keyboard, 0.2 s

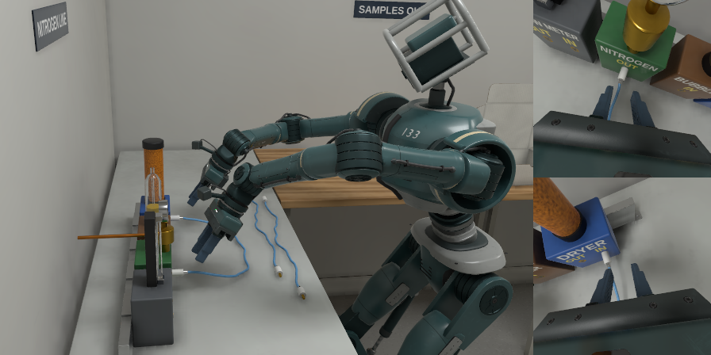R -189 594 1447, -58 81 -2, -4 0 100, 32. L -133 598 1127, -53 83 -18, -32 0 95, 32. Base. Camera 1472, 1 34 94, 100 -4 0

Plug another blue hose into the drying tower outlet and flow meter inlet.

R> d21 w41 e12 L> d27 r1 w16 q12
